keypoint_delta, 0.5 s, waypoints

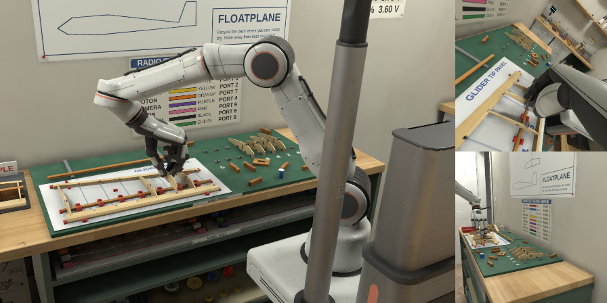R -153 597 1227, 5 100 3, 89 -6 46, 0, tips 21 55 176, 33 76 178, 9 77 178, -14 59 84, -31 57 76. Camera 669, 2 40 92, 100 -4 0

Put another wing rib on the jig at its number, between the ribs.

R501511500499500499499500499t501505499i500498499m500498499r500500500l501500500
